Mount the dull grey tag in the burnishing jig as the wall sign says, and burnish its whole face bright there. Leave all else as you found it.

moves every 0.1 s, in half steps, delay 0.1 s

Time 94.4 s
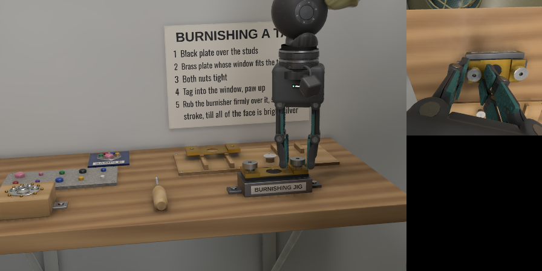C514 R539565487500600500400500509030e647452491

R500500500500390500500
R500500500500390500500e518560561
R499500499500392500500
R499500499500392500500e509556550
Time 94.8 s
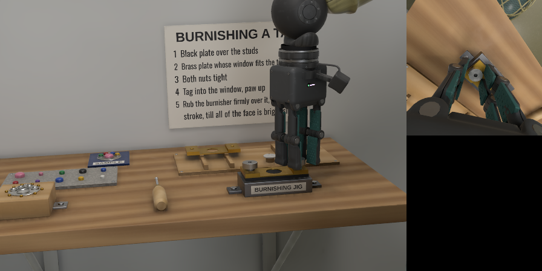C514 R539565488500600500426500432030e651465505

R500502500500390500500
R501502501500392500500e507552541
R499500499500392500500
R499500499501390501500e503548534
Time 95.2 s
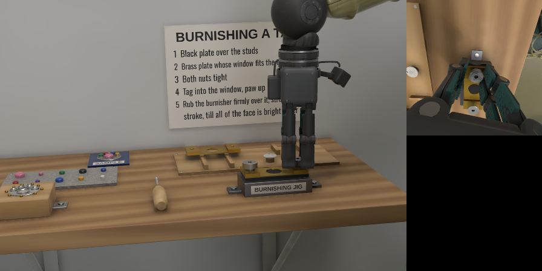C514 R539565488500600500499500400030e653477515

R500500500501390501500
R501500499501392499500e498546530
R500500497501392499500
R499500499500394500500e498540524
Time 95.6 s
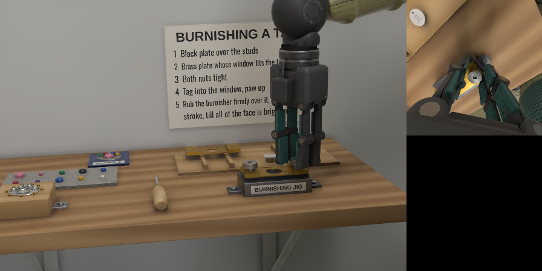C514 R539565487500600500573500432030e653487522

R500500500500396500500
R500500500500396500500e498538521
R499500499500396500500
R500500500501396501500e496536518
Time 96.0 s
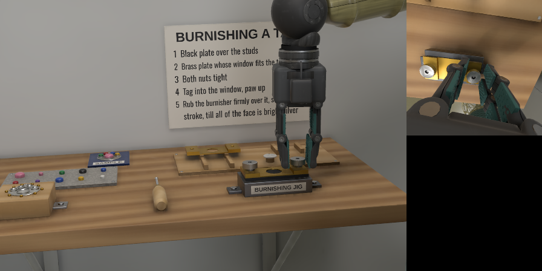C514 R539565487500600500600500505030e653495527

R500500500501396501500
R500500500501396499500e494534517
R500500500501396499500
R499500499500396500500e494532514
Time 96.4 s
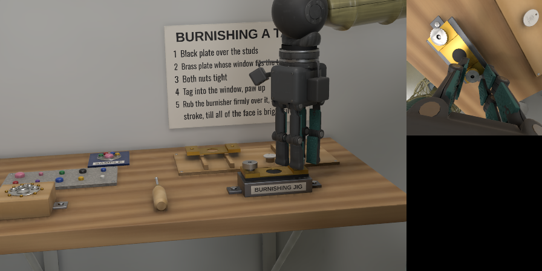C514 R539565488500600500566500575030e652502531

R499500499500420500500
R500502500500462500500
hold
hold
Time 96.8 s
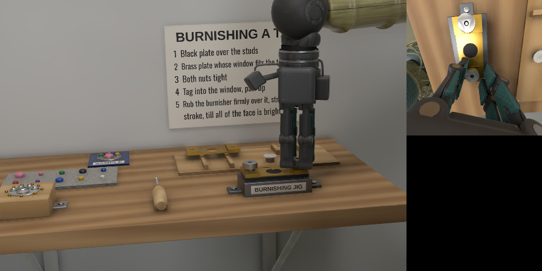C514 R539565488500600500525500597030e651507533

hold
R499500499500524500470
R499498499500550500500e500486494
R500498500500576500500
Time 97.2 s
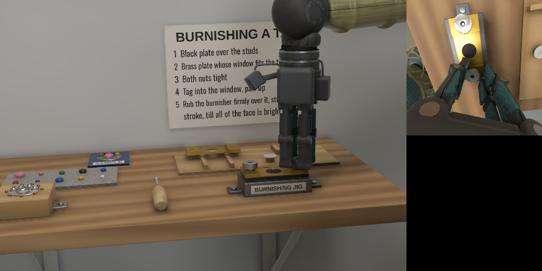C514 R539565487500600500537501593024e651506533

R500498506500594500500e504472487
R500498506500604500500
R500498506500606500500e506468483
R500498506501606499500
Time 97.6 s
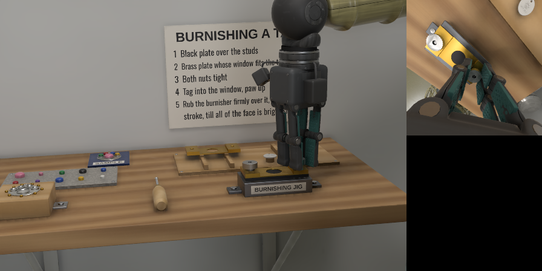C514 R539565487500600499588501547021e652501530

R500498506500606500500e504466482
R500498506500606500500
R500498506500606500500e502464479
R500498506501606499500
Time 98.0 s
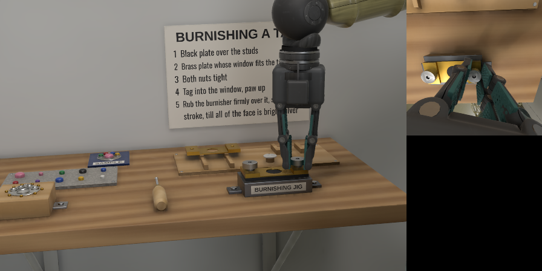C514 R539565487499600499595501470021e653494526

R499498504500606497500e497462477
R499498504499608499500
R499496504500608500500e500456472
R499496504501610499500
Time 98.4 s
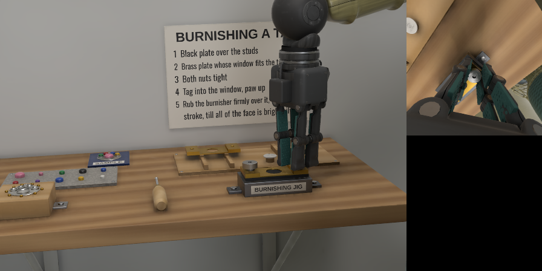C514 R539565487499600499545500411021e653485521

R499496504501612499500e497452466
R499496504500612500500
R499496504500612500500e496448459
R499496504500610500500
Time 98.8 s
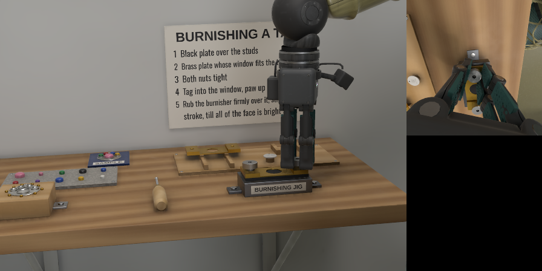C514 R539565487500600500464500407021e653475514

R499496504500610500500e492444452
R499496504500610500500
R499496504499612499500e485442445
R499496504499612499500e482442439
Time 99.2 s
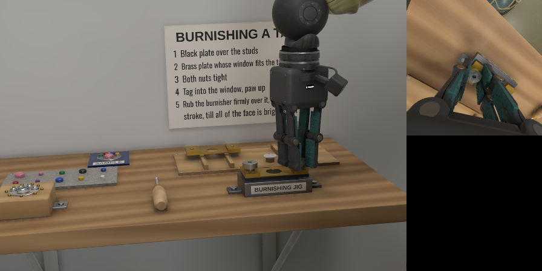C514 R539565487500600500407499463021e651463504

R499496504501610499500e478438432
R499496504501612499500
R499496504501614499500e468434416
R500500500500480500500
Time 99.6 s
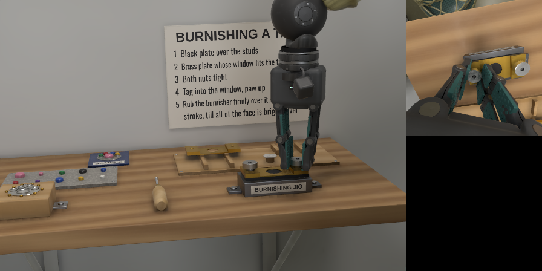C514 R539565487500600499410500543021e646451490

hold
R500500500499460501500
hold
hold
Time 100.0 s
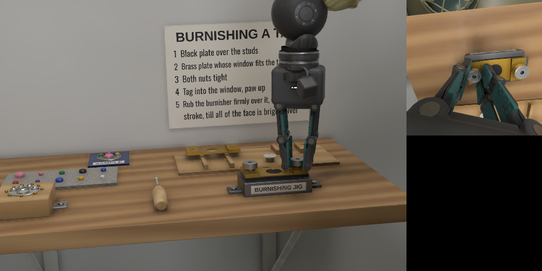C514 R539565487500600499403500526021e646452491

R499500499500500500500
hold
hold
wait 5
R500500500500500500511
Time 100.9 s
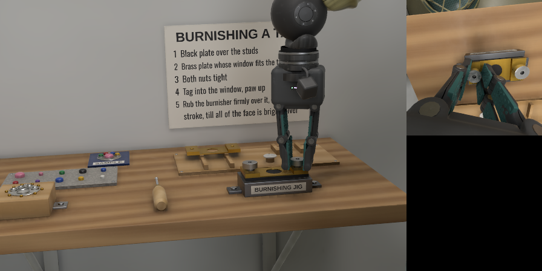C514 R539565487500600499403500526021e646452491

hold
hold
hold
hold
R499490499
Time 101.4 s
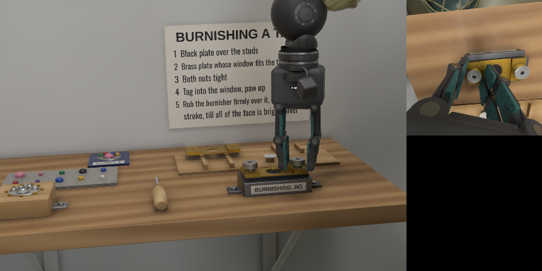C514 R539565487500600499403500526032e646452491

R499476501
R499468507500498500500
R497472514500494500500
R493484527500492500500e507514516
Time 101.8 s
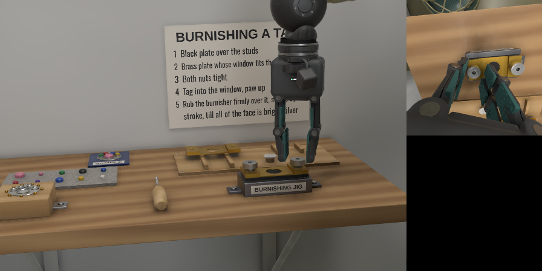C514 R539561488500600499403500525032e648451490

R490496538500488500500e501520527
R485504556500480500500e495526535
R481508572500472500500e493534544
R479510582501468501500e490540547
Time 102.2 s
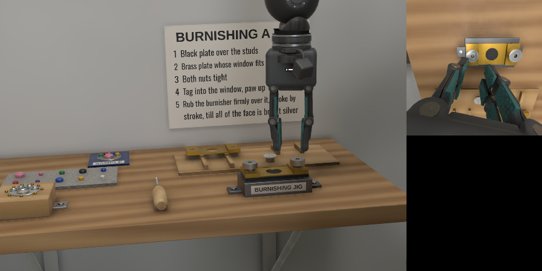C514 R537559496500600499401500515032e648455495

R479510582503468500500e490538544
R481510572503474500500e488532537
R484512558503482500500e488526528
R490514541501490501500e490518518
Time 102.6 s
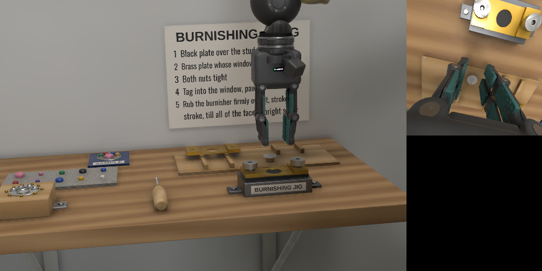C514 R533562513500600499400500493032e646464505

R494516525501494501500e491510511
R497514511e493506507
hold
hold
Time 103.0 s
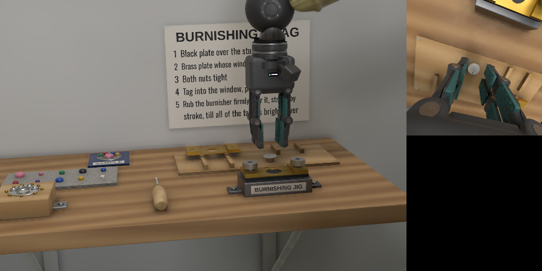C514 R531565520500600500401500487032e645466508

hold
hold
R500512500
R500522500
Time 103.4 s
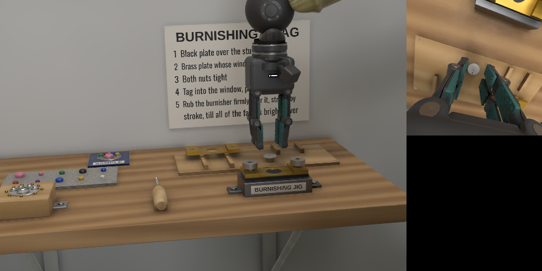C514 R531565520500600500401500487032e645466508

R500524500
R500518500
R500512500
R500508500
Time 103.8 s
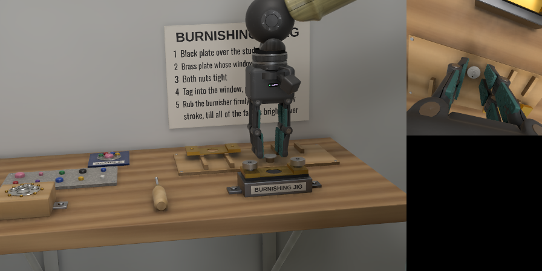C514 R531570520500600500401500487032e643467509

hold
hold
hold
hold
R500498500499500499483
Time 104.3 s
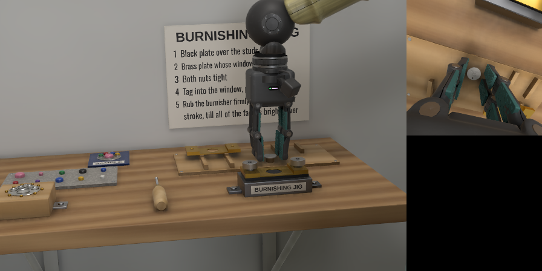C514 R531571520500600500401500487032e643467509

hold
hold
hold
R499498499
R499480499e507498496
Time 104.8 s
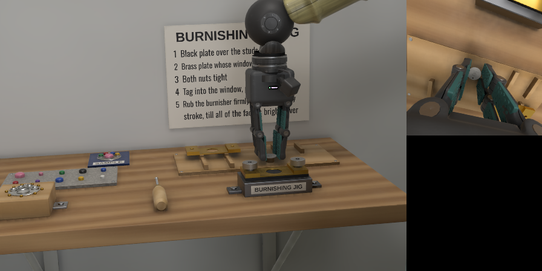C514 R531571520500600499401500487022e643467509

R501460499501500501490e514494492
R501454496e513488487
R500458489e507488487
R496470476e502488487
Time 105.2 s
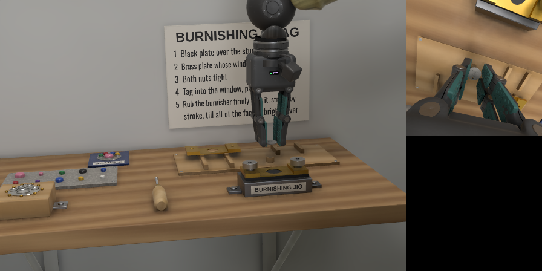C514 R531563520499600500401499487022e645466508

R498482463e497486486
R496490445e493482482
R494494425499502499500e490478479
R494496408e486474474
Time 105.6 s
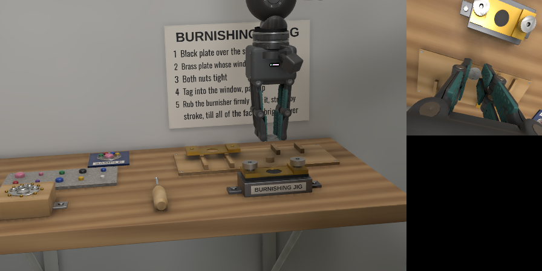C514 R531559510500600500401500487022e645463504

R494498405e485472473
R495500415500500500500e485476476
R495504432
R496512456
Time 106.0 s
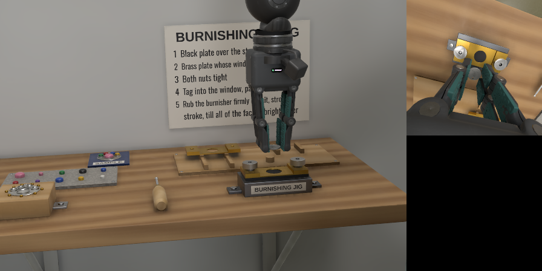C514 R529559491500600501401500488022e642456498

R497516475
hold
R500502497
hold
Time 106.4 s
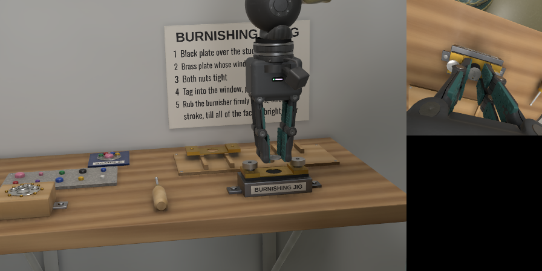C514 R529561486500600500401500488022e639455496

hold
R499500499
R499504499
R499508499
R500508500
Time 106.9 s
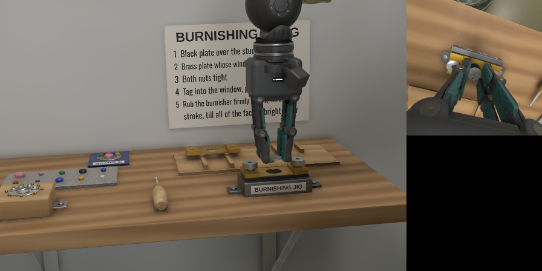C514 R529562486500600500401500488022e639455496

R500508500
R500508500
R500510500
R500508500
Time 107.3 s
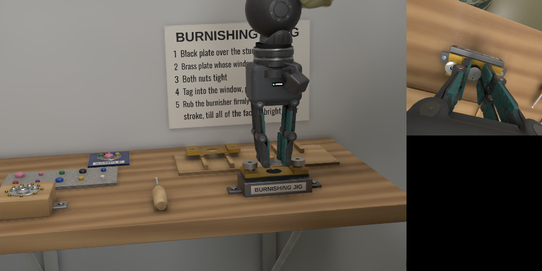C514 R529564486500600500401500488022e638455497

R500508500
R499508499e499506507
R499508499
R500506500
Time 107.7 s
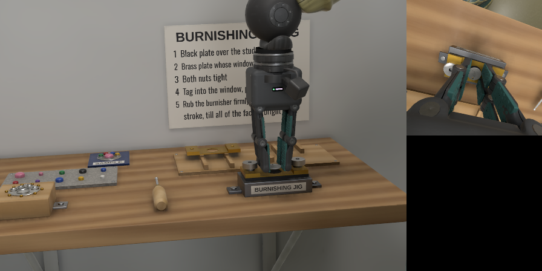C514 R529566486500600500401500488022e637456497

R500504500
R500504500
hold
hold
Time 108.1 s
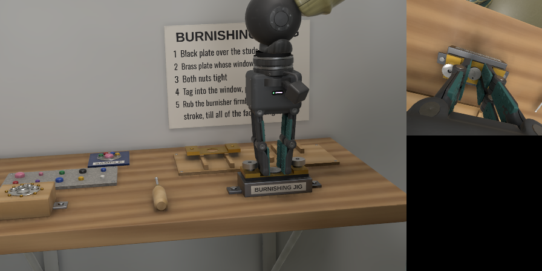C514 R529567486500600500401500488022e637456498

R500502500500500500510
R500502500500500500505
hold
hold
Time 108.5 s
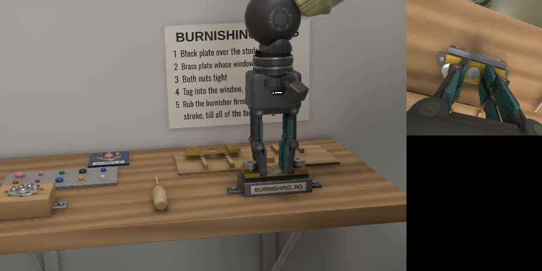C514 R529567486500600500401500488030e637456498

R499498499
R499484499
R499468499
R492462497
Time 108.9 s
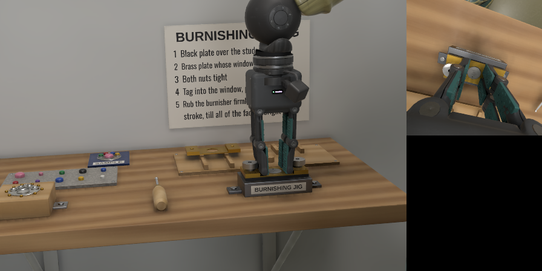C514 R529566486500600500401500488027e637456497

R480468494e493496496
R465482490e473496498
R452494485e452494497
R434500478e431492492
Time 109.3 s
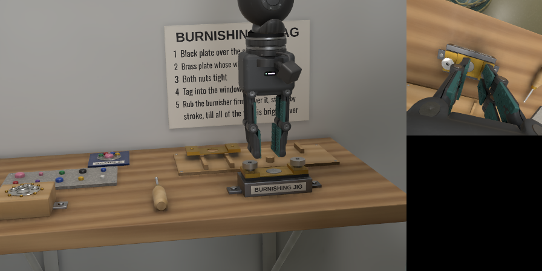C514 R525559485500600500401500488027e636454496

R418502474e415494491
R410504471e408498489
R407504471e407502488
R408504472e410504485
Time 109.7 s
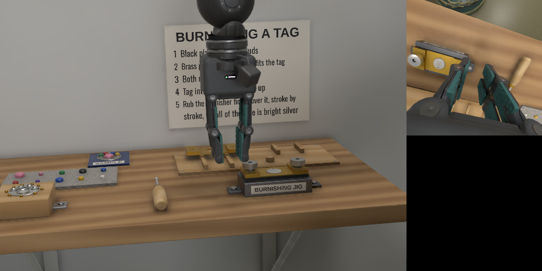C514 R508559479501600500401501488027e618453494

R411504472e414506484
R420508475e424510485
R435510480e438510488
R458514488
